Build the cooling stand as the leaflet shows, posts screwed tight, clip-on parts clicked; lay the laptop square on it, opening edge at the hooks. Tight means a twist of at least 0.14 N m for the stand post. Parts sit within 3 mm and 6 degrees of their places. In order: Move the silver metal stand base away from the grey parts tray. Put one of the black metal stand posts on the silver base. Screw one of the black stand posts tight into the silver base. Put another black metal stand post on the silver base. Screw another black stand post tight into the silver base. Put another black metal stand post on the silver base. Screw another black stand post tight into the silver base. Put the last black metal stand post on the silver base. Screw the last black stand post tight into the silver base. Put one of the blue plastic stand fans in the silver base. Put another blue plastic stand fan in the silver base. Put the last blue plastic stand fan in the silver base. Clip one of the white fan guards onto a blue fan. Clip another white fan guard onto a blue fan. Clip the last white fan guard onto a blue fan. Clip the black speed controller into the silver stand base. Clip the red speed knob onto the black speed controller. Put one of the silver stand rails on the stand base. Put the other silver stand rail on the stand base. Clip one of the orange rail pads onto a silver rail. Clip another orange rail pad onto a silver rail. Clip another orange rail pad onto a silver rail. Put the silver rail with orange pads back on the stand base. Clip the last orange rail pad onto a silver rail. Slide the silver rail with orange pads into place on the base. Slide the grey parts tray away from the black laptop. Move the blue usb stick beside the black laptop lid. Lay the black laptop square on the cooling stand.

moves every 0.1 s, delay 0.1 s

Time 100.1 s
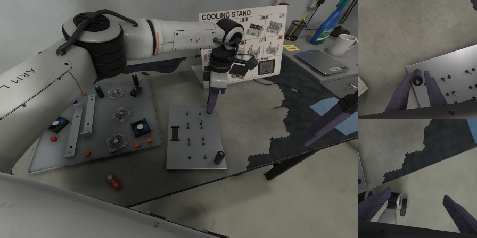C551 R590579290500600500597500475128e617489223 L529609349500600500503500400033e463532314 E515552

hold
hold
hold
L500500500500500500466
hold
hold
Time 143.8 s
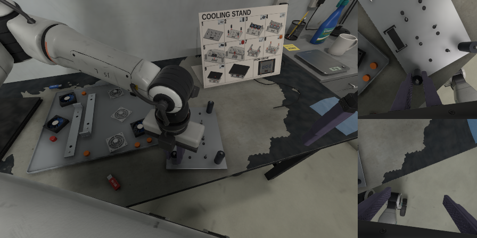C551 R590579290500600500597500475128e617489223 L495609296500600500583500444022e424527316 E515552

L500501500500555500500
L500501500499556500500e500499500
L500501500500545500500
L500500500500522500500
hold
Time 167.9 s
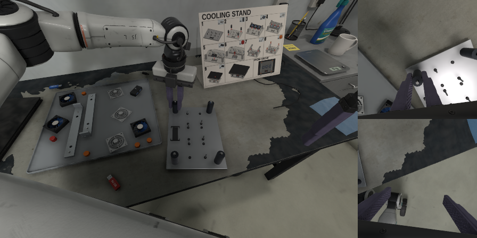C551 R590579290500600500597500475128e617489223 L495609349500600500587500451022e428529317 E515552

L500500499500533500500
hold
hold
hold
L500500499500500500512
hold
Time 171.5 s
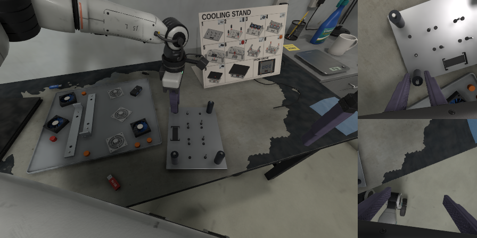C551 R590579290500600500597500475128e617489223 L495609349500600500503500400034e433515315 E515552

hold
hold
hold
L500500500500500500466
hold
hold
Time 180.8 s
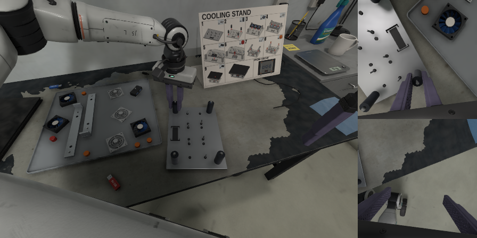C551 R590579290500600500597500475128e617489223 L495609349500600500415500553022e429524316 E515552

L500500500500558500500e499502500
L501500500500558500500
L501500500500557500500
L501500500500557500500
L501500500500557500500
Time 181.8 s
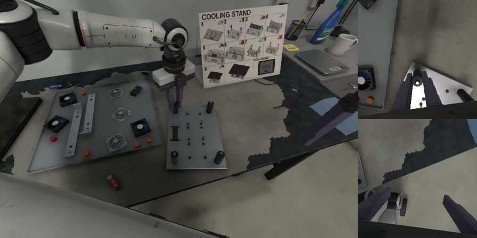C551 R590579290500600500597500475128e617489223 L495610349500600500593500536022e428528317 E515552

L500500499500558500500
L500500499500558500500
L500500499500557500500e500499500
L500500499500553500500
L500500499500533500500
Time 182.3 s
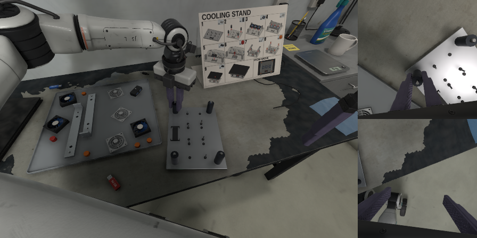C551 R590579290500600500597500475128e617489223 L495610349500600500575500434022e428529317 E515552

L500500500500511500500
hold
hold
L500500499500500500512
hold
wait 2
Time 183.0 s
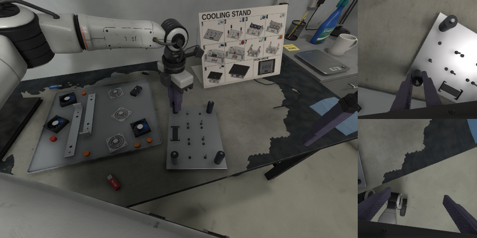C551 R590579290500600500597500475128e617489223 L495610349500600500560500420031e428530317 E515552

L500500500
hold
L500500501500496500500
L500500500500476500500
L500500500500454500500
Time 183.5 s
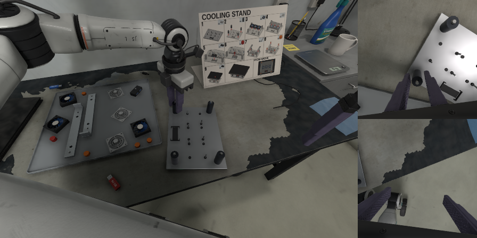C551 R590579290500600500597500475128e617489223 L495610349500600500573500431034e428530317 E515552

L500500500500445500500
L500500500500444500500
L500500500500444500500e502496500
L500500500500443500500
L500500500500443500500
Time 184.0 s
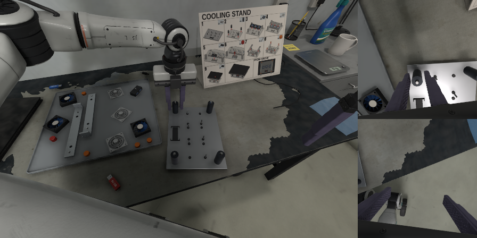C551 R590579290500600500597500475128e617489223 L495609349499600500595501531034e429528317 E515552

L500499500500444500500
L500500500500444500500e500494499
L500500500500444500500
L500500500500444500500
L500500500501447500500
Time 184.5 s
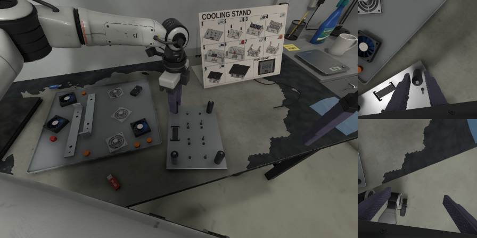C551 R590579290500600500597500475128e617489223 L495609349499600500516501599034e429526316 E515552

L500500500501467500500
hold
hold
hold
L500500500500500500466
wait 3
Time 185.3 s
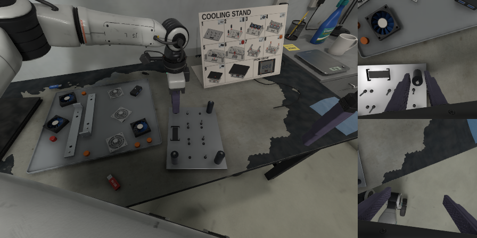C551 R590579290500600500597500475128e617489223 L495609349499600500487500599034e429525316 E515552

hold
hold
L500500500500512500500
L500500500500534500500
L500500500500548500500
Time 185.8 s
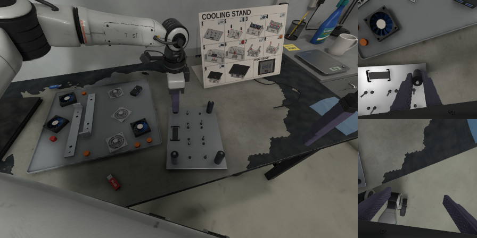C551 R590579290500600500597500475128e617489223 L495609349499600500502500600022e429526316 E515552

L500500500499552500500e500501500
L500500500499553500500
L500500500500553500500
L500500500500552500500
L500500500499552500500
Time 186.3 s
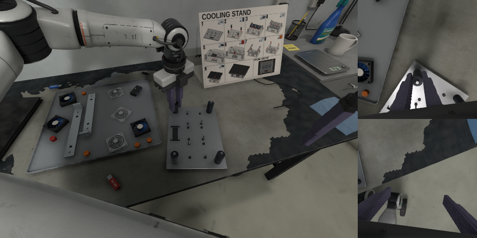C551 R590579290500600500597500475128e617489223 L495609349500600501586500551022e428528316 E515552

L500500500499553500500
L500500500500553500500
L500500500500554501500e501500500
L500500500500555501500
L500500500500542500500
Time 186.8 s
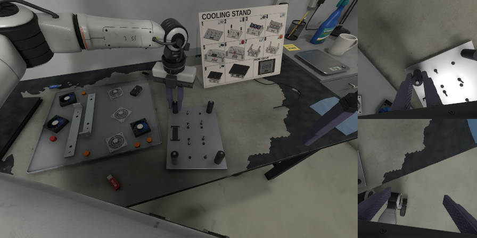C551 R590579290500600500597500475128e617489223 L495609349500600500589500455023e428529317 E515552

L500500500500521500500
hold
hold
L500500500500501500540
L500500500500501500540
L500500500500501500540
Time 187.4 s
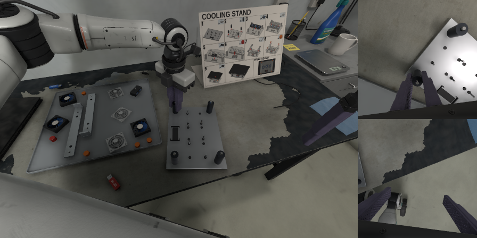C551 R590579290500600500597500475128e617489223 L495609349500600500574500433022e428530317 E515552

L500500500500501500540
L500500500500501500535
hold
hold
hold
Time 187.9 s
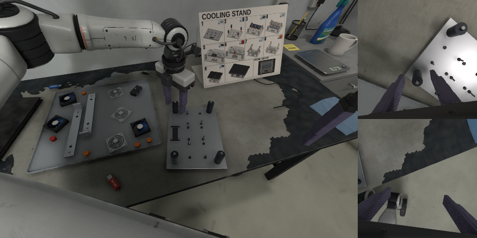C551 R590579290500600500597500475128e617489223 L495609349500600500573500432074e428530317 E515552

hold
hold
L500498500
L500488499500498500500
L497477498500494500500
L486476492500484500500
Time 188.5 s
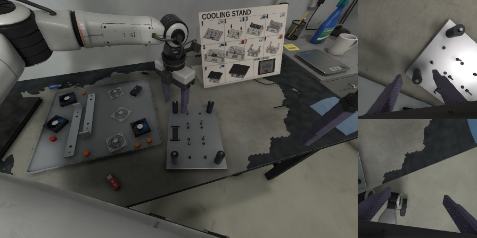C551 R590579290500600500597500475128e617489223 L494604349500600500576500435074e427527316 E515552

L476481486500474500500
L472490483499470500500e470488491
L473497483499470500500e473492491
L473500484499470501500
L473501484499470500500
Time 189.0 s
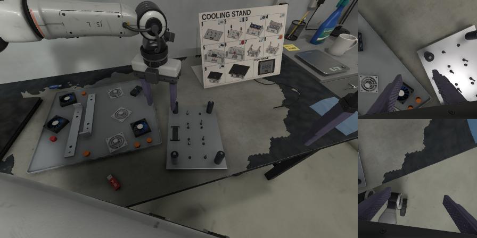C551 R590579290500600500597500475128e617489223 L480599340500600500599500485074e411522311 E515552

L473500484500470500500
L472501484500470500500
L471504483499471500500
L471508482499473500500
L481513489499482501500
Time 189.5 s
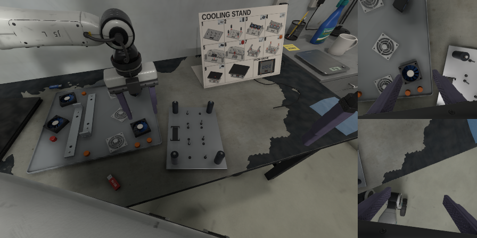C551 R590579290500600500597500475128e617489223 L464601330500600501592499540074e394524302 E515552

L493517496499493501500
L499512499e501501501
L500504500500500500500
hold
hold
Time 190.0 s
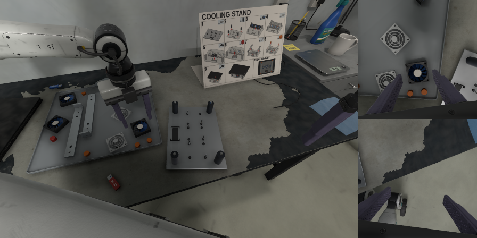C551 R590579290500600500597500475128e617489223 L462606329500600500589500546074e394525302 E515552

L501511500500499500500
L501521499
L500524499
L500520500
L500511500
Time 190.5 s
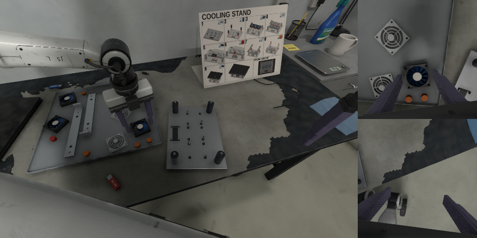C551 R590579290500600500597500475128e617489223 L462615329500600500588500547074e395529303 E515552

hold
L500500500
hold
L500500500500500500460
L500500500500500500460
L500500500500500500460
hold
L500500500500500500460
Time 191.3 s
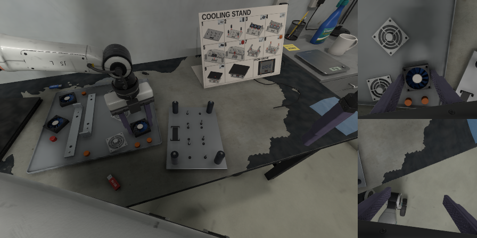C551 R590579290500600500597500475128e617489223 L462616329500600500588500547059e395529303 E515552

L500500500500500500490
L500498500500500500490
L501487499500501500490
L504474498500503500500
L512465494500506500500
L522462489500509500500e515479506
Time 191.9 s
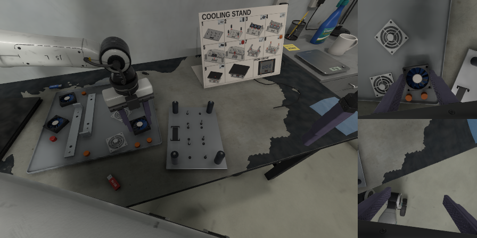C551 R590579290500600500597500475128e617489223 L464608329500600500590500544059e395526303 E515552

L533471484499511501500
L541484480499512500500
L545494478500512500500
L546498477500513500500
L546500477500513499500
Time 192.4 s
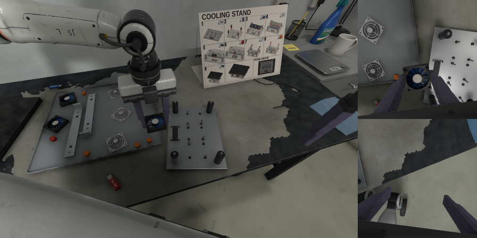C551 R590579290500600500597500475128e617489223 L485597318499600500597501523059e414519312 E515552

L546500478500512499500e543497511
L545500478500511499500e545497508
L543501479499509499500e542499505
L530506485500506499500e532501502
L517511492500504500500
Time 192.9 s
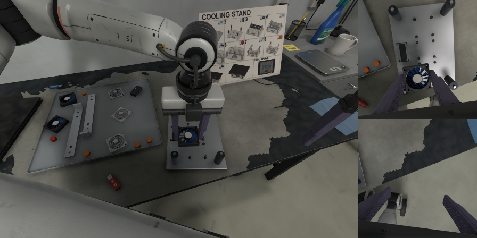C551 R590579290500600500597500475128e617489223 L509598307499600500600501502059e437518316 E515552

L508513498
L503513501500500499500
L500508501
hold
hold
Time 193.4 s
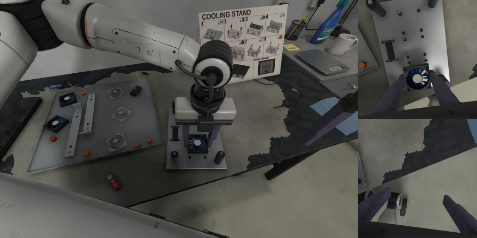C551 R590579290500600500597500475128e617489223 L512603305500600500600500500059e440521316 E515552

L501504501
L502509502
L503510501500499500500
L503509501
hold
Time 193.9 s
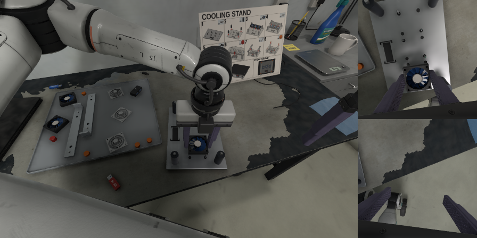C551 R590579290500600500597500475128e617489223 L513607306500600500600500501059e441523317 E515552

L500501500
hold
hold
L500504500
L500508500
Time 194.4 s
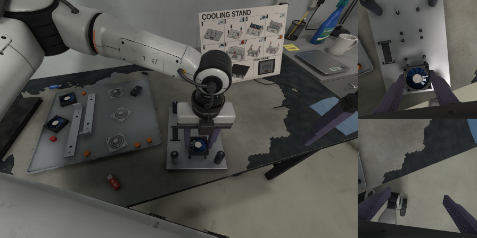C551 R590579290500600500597500475128e617489223 L513608306500600500600500501059e441524317 E515552

L500510500
L500509500
L500509500
L500508500
L500505500
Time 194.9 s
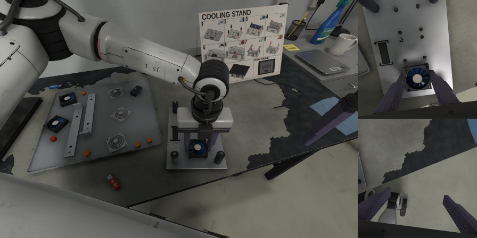C551 R590579290500600500597500475128e617489223 L513613306500600500600500501059e442526317 E515552

hold
hold
L500501500500500500515
hold
hold
hold
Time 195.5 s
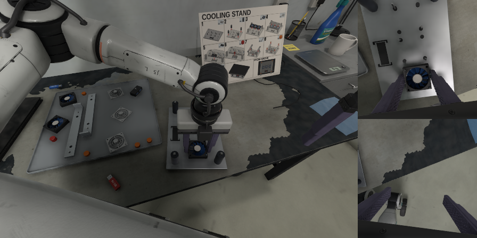C551 R590579290500600500597500475128e617489223 L513614306500600500600500501074e442527317 E515552

L500498500
L498486501
L493473504500499500500
L478473510500497500500
L463480516500496500500
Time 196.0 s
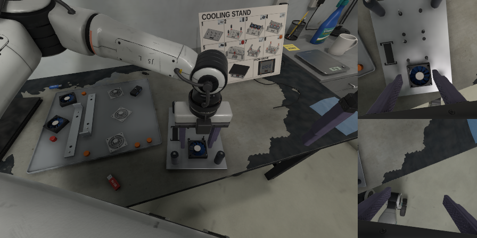C551 R590579290500600500597500475128e617489223 L508605308500600500600500503074e435522316 E515552

L455488521500496500500
L452496522499496501500e451496490
L450500522499495501500
L451501522500495501500
L451500523500494501500
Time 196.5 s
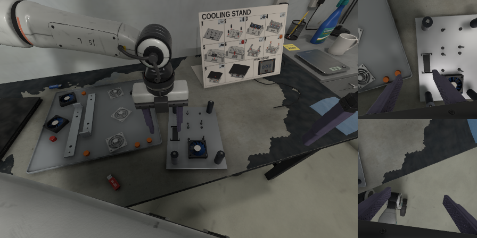C551 R590579290500600500597500475128e617489223 L482602320500600500599500512074e409522310 E515552

L451500522500494501500
L451500522500494501500
L450500523500494501500e467502478
L451500523501494500500
L451500522501494500500
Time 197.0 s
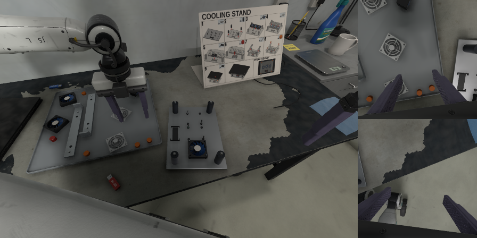C551 R590579290500600500597500475128e617489223 L454602333501600500597499523074e388525298 E515552

L451500522500494501500
L451500523500493501500
L451500523500493501500
L451500522500494501500
L451500522500494501500e491501489
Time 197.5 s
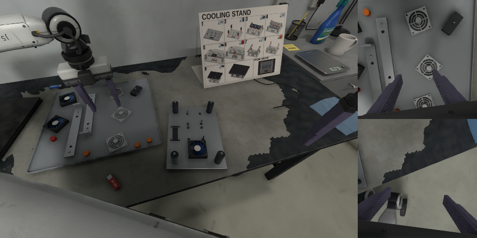C551 R590579290500600500597500475128e617489223 L427602345500600499594500535074e378528288 E515552

L451500522501494501500e494498492
L451500523501495501500e496501495
L451500523500495501500e499504499
L451500522500495500500e501501501
L452500522501495500500
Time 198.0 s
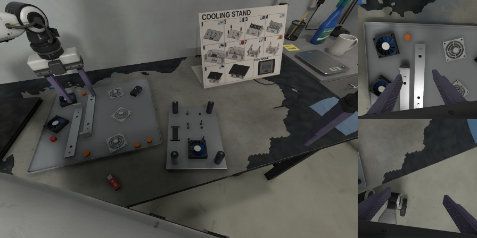C551 R590579290500600500597500475128e617489223 L399602357501600499590500545074e377529286 E515552

L452500523501496501500
L455501522501497501500
L467506516501497501500
L481511509
L493508505
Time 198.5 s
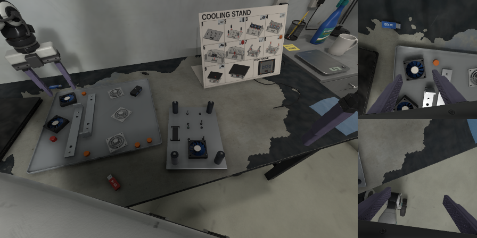C551 R590579290500600500597500475128e617489223 L378605366501600500587499550074e381531292 E515552

hold
L500500500500500501500
L500500500
hold
hold
hold
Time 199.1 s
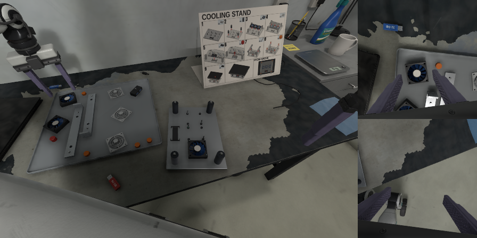C551 R590579290500600500597500475128e617489223 L378605367500600500587500550074e382531292 E515552

hold
L501500501
hold
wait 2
L499511497
L499522495500499500500
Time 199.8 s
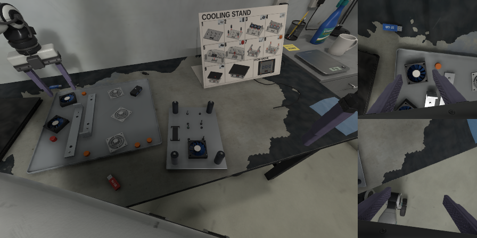C551 R590579290500600500597500475128e617489223 L378607367500600500587500550074e382531292 E515552

L499525497
L499522499
L500513500
hold
hold
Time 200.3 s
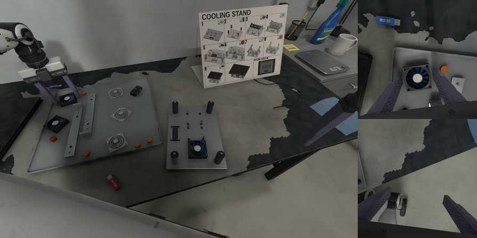C551 R590579290500600500597500475128e617489223 L378616366500600500586500551074e382535292 E515552

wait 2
L500500500500500500460
L500500500500500500460
L500500500500500500460
L500500500500500500460
L500500500500500500490
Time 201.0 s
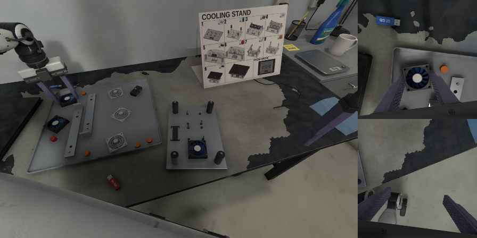C551 R590579290500600500597500475128e617489223 L378616366500600500586500551059e382535292 E515552

L500500500500500500490
L500492500500500500490
L502479500500501500500
L509467497500502500500
L519461493500503500500
L531466489500504500500e493486490
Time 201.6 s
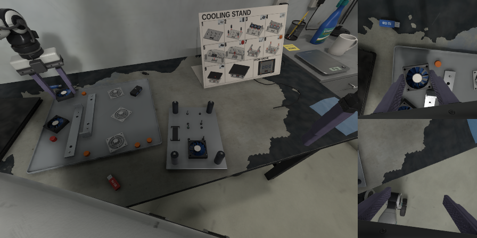C551 R590579290500600500597500475128e617489223 L382603365500600501588500548059e379530289 E515552

L542479486499504500500
L548490484499505500500
L550497483499505499500
L551500482499505499500
L552501483499506499500
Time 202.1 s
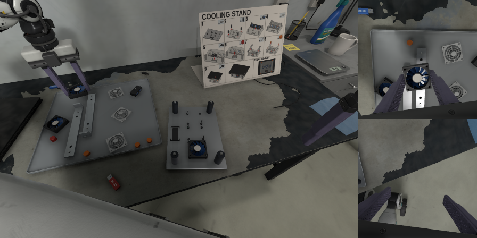C551 R590579290500600500597500475128e617489223 L408597356499600501592501540059e378527287 E515552

L551501483499506499500e507496508
L551501483499506499500e510494511
L551500483500506499500e512495513
L551500483500507499500e515494515
L551500483500507499500
